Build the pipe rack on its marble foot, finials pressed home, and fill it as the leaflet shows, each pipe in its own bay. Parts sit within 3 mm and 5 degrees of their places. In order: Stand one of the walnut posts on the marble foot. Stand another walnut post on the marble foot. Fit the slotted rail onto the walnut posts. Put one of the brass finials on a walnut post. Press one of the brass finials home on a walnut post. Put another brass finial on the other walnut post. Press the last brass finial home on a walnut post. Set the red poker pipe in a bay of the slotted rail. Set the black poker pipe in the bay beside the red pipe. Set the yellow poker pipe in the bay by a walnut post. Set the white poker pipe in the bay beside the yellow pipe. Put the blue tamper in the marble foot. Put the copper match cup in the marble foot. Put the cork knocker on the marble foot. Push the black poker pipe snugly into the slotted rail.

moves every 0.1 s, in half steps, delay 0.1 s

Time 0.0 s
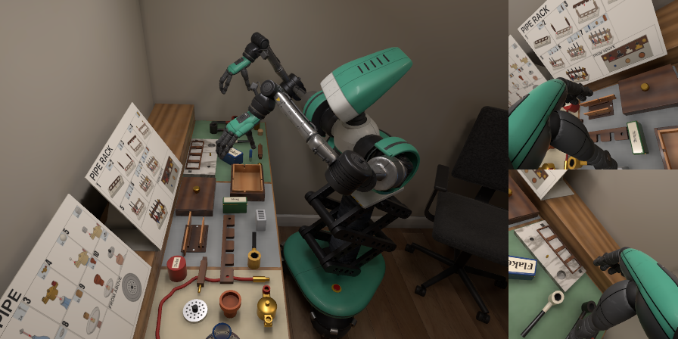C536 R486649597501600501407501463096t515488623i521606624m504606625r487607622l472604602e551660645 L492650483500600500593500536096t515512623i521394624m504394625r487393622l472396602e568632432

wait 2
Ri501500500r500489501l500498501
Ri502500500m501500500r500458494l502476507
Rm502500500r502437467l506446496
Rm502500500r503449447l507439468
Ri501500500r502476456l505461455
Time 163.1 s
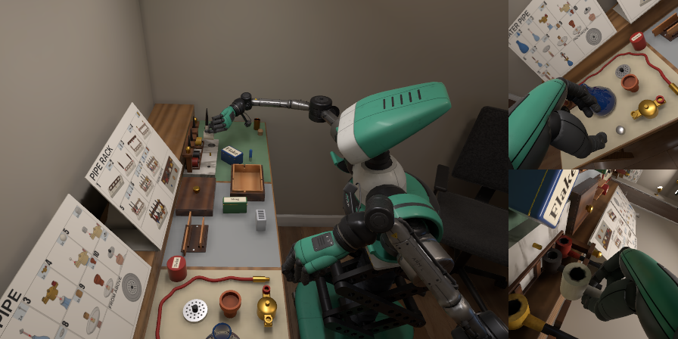C536 R455692568407535485516500401003t516535624i516561625m507545563r490543556l478542551e575659582 L534652365501600500600499505031t515476624i523430625m506430625r490459566l479461559e617654330

R484548501
R493526500
hold
hold
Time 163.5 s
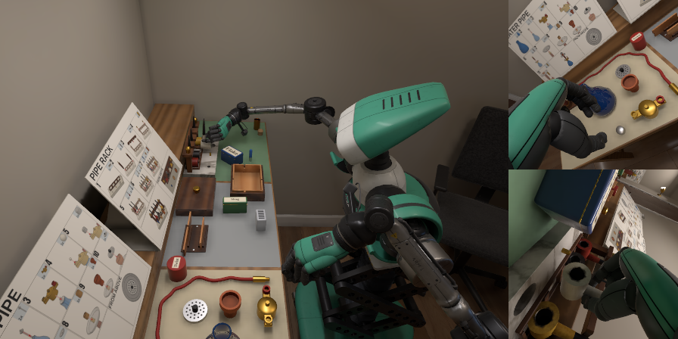C536 R453696568407534485516500401003t517535624i516561625m507545563r490543556l478542551e572660581 L534652365501600500600499505031t515476624i523430625m506430625r490459566l479461559e617654330

R502498499500502500500
hold
hold
R500498500
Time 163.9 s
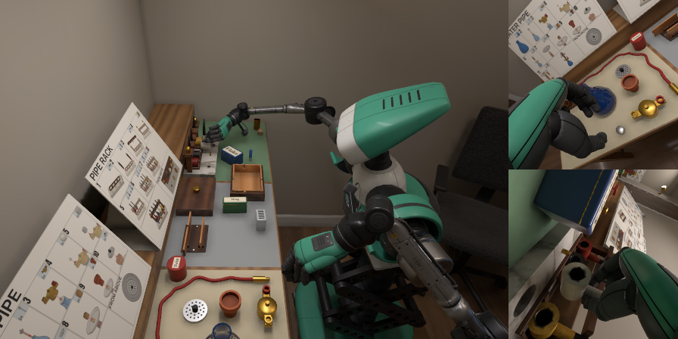C536 R453696568407534486515500401003t517535624i516561625m507545563r490543556l478542551e572660581 L534652365501600500600499505031t515476624i523430625m506430625r490459566l479461559e617654330

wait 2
R497500499500498500500
R493502497499498498500
R488504496499498496500
R483504497499496496500t500512496
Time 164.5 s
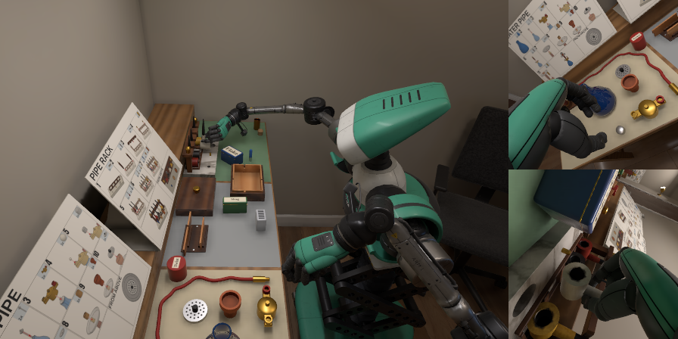C536 R452697568408535485516499401003t517535624i516561625m507545563r490543556l478542551e570660580 L534652365501600500600499505031t515476624i523430625m506430625r490459566l479461559e617654330

R479504497501496497500
R475504498501498497500
R473504499
R473500499
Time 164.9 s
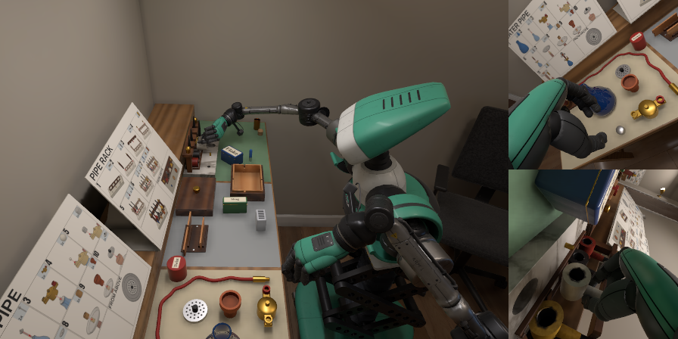C536 R447698567409537483518499402003t516535624i516561625m507545563r490543556l478542551e563661577 L534652365501600500600499505031t515476624i523430625m506430625r490459566l479461559e617654330

R473500499
R475498498
R482500498
R488498500
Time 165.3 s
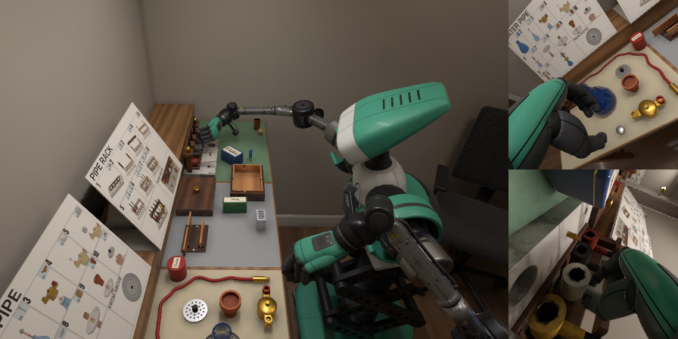C536 R442698567409537483518499402003t516535624i516560625m507545563r490543556l478542551e557662573 L534652365501600500600499505031t515476624i523430625m506430625r490459566l479461559e617654330

hold
R498498501
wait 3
R500500500497500499500
R500502500496500498500
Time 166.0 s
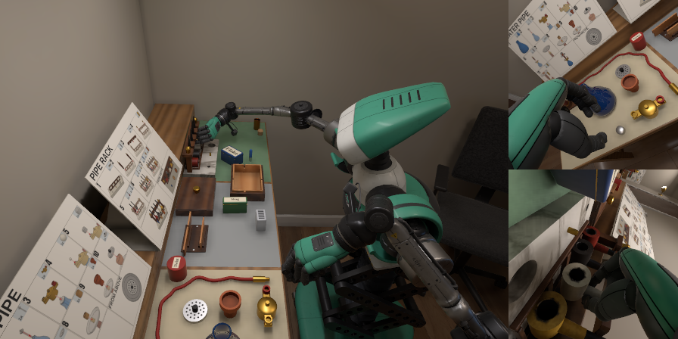C536 R442698567409537483518499402003t516535624i516561625m507545563r490543556l478542551e556662573 L534652365501600500600499505031t515476624i523430625m506430625r490459566l479461559e617654330

R500506500494500499500
R500508500494502499500
R501508502
R503508501
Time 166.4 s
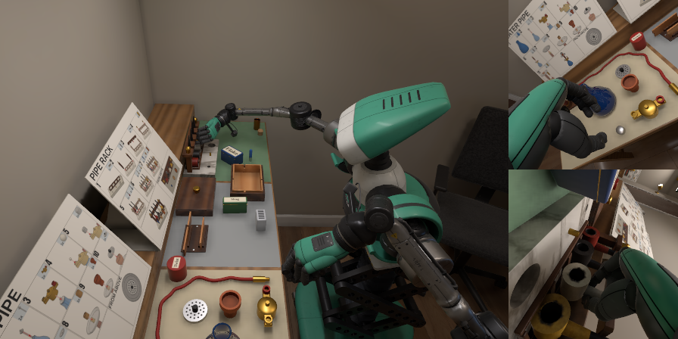C536 R441699567409538483517495402003t516535624i516561625m507545563r490543556l478542551e556663572 L534652365501600500600499505031t515476624i523430625m506430625r490459566l479461559e617654330

R503508501
R500508500
hold
R499502498
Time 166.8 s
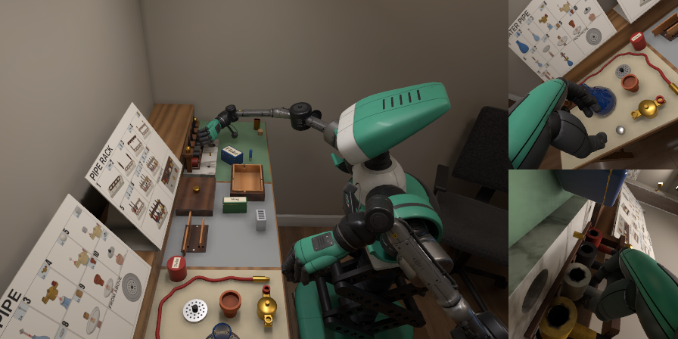C536 R442701567409538483517495402003t516535624i516561625m507545563r490543556l478542551e556664572 L534652365501600500600499505031t515476624i523430625m506430625r490459566l479461559e617654330

hold
hold
hold
Rt501506499i501493498
Rt501500500i500499500
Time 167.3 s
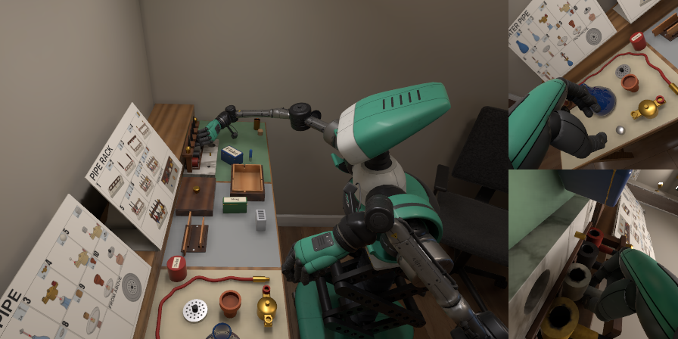C536 R442701567409538483517495402003t516535624i516561625m507545563r490543556l478542551e556664572 L534652365501600500600499505031t515476624i523430625m506430625r490459566l479461559e617654330

Rt500499500i500501500
Rt500499500i500502500
Rt500499500
Ri500501500
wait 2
R506498501i500499500
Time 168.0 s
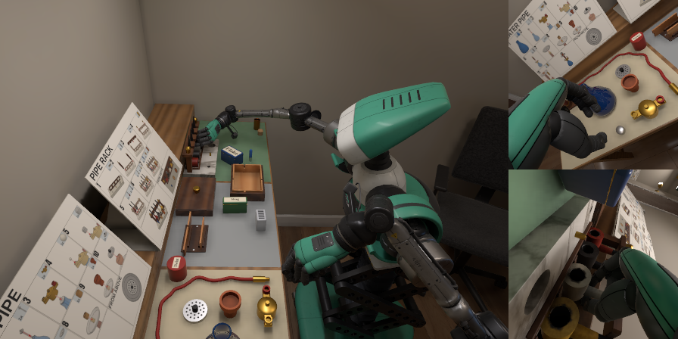C536 R442701567409538483517495402007t516532624i516563625m507545563r490543556l478542551e556664572 L534652365501600500600499505031t515476624i523430625m506430625r490459566l479461559e617654330

R511496502
R519490504t500498500m500500502r500499501l500499501
R529484505
R539478508i500501500m500498504r500499502
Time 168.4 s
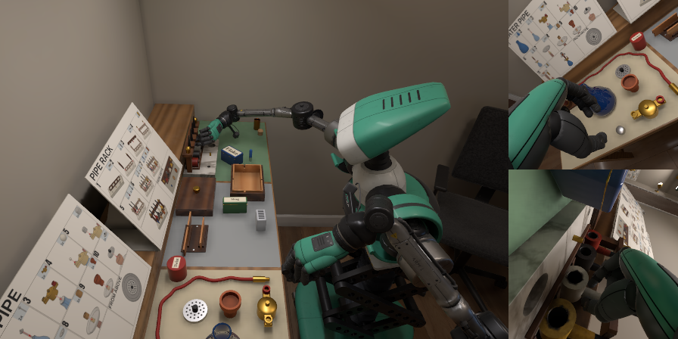C536 R445700567409538483517495402008t515531624i516562625m507545564r490542556l478541551e560662575 L534652365501600500600499505031t515476624i523430625m506430625r490459566l479461559e617654330

R543472508i499501500m500497505r500499506l501498505
R543468508t500499500r500499505l501499504
R540468507m499501506l501499506
R532474505r500500502
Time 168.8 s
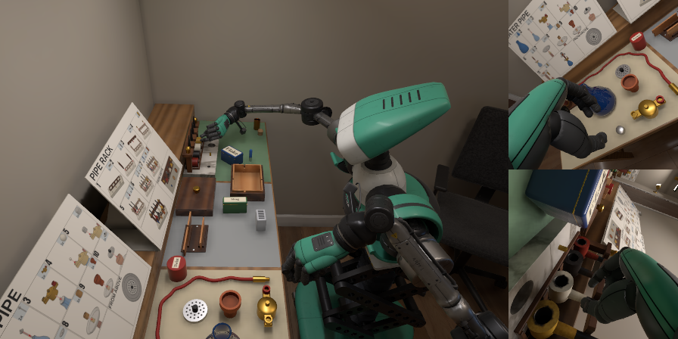C536 R453694569409538483516496401008t515530624i515564625m507542570r490541562l479540556e570660580 L534652365501600500600499505031t515476624i523430625m506430625r490459566l479461559e617654330

R521480503497498499500r500500502l501499503
R513488501m500500502r500500502l500500502
Rm500500502r500500502l500500501
R503498501500500500500r500500502
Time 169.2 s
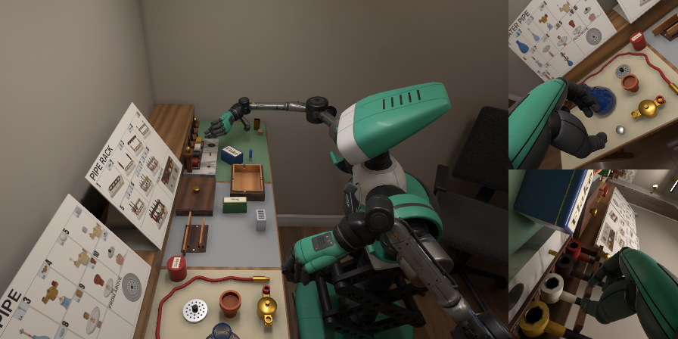C536 R457691570409538482517494402009t515530624i515564625m506543574r490541564l479539559e574660582 L534652365501600500600499505031t515476624i523430625m506430625r490459566l479461559e617654330

R500500500
Rr500499501
Ri500501500
Rt499495501i500507502m500500504
Rt499483502i501518502m499505522
Rt500469501i503529501m498528543
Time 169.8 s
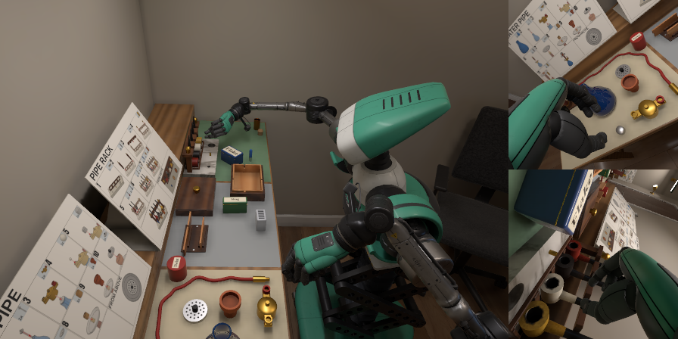C536 R457691570409538482517494402018t515524626i515571627m506543582r490540566l479539559e574660582 L534652365501600500600499505031t515476624i523430625m506430625r490459566l479461559e617654330

Rt501466498i507531498m499552544
Rt501474497m501556527
Rt500486497i505513497m502533507
Rm502517500
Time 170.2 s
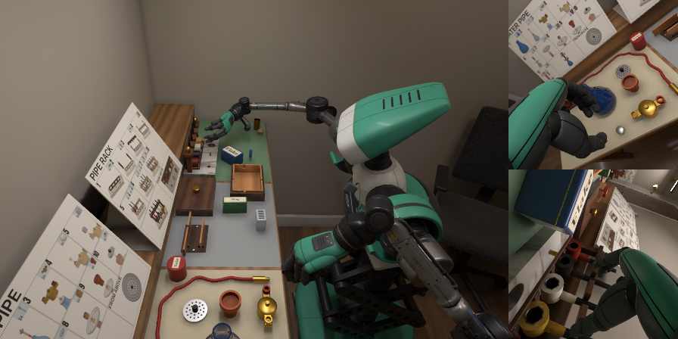C536 R457691570409538482517494402096t515490624i522603625m506600626r490540566l479539559e574660582 L534652365501600500600499505031t515476624i523430625m506430625r490459566l479461559e617654330

hold
hold
R509498499501500494500t500502501i500494501m500497500
R521498496502500489500t500508501i500488501m500490500
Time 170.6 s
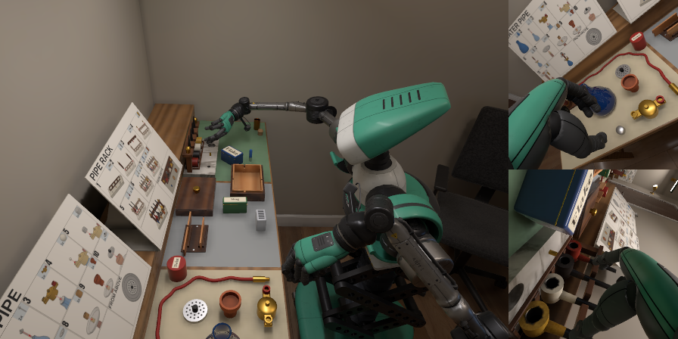C536 R457692570410539482517494402096t515488623i523604625m507606625r490540566l479539559e574659582 L534652365501600500600499505031t515476624i523430625m506430625r490459566l479461559e617654330

R541496493505498478500t500511501i500486501m500488500
R557496489506496470500t500514501i501488500m500488500
R568496487506496462500i500489500m500488500
R569498486507496460500t500505499i500489500m500488500
